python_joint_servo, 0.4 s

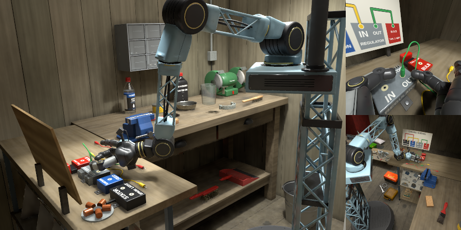R joints -55 74 -10 104 33 -70 98, 705 476 57, 93 28 -23, 29 -96 -2, 34, tips 0 -30 158, 30 123 158, 0 28 160, -30 123 158. Torso joints 714. Base. Camera 32 1384 510, 34 -91 -25, -94 -34 -4
arm.servo_j([-0.959, 1.288, -0.176, 1.821, 0.582, -1.214, 1.712])
arm.gripper.move(0.034)
arm.move_thumb(0.000, -0.030, 0.158)
arm.move_index(0.030, 0.123, 0.158)
arm.move_middle(0.000, 0.028, 0.160)
arm.move_ring(-0.030, 0.123, 0.158)
torso.move(0.714)
base.move(0.000, 0.000, 0.000)

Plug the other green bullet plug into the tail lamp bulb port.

arm.servo_j([-0.870, 1.127, -0.166, 1.944, 0.350, -0.932, 1.731])
arm.gripper.move(0.033)
arm.move_index(0.030, 0.124, 0.156)
arm.move_middle(0.000, 0.027, 0.160)
arm.move_ring(-0.030, 0.125, 0.157)
